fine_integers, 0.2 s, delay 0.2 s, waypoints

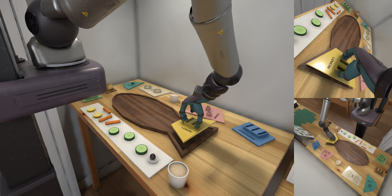R 424 -196 70, 1 -7 -100, 5 100 -7, 42, tips 15 19 124, 24 77 126, 6 77 125, -10 42 56, -22 42 51. Base. Camera -48 -497 413, 58 70 -40, 76 -65 -2
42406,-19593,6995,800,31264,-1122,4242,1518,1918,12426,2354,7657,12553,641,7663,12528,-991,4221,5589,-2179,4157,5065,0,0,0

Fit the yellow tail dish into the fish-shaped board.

42449,-19375,5721,463,31234,-1184,2748,1718,4285,11812,2238,6408,12339,603,6303,12133,-1004,4246,5584,-2104,4075,5103,-66,14,4
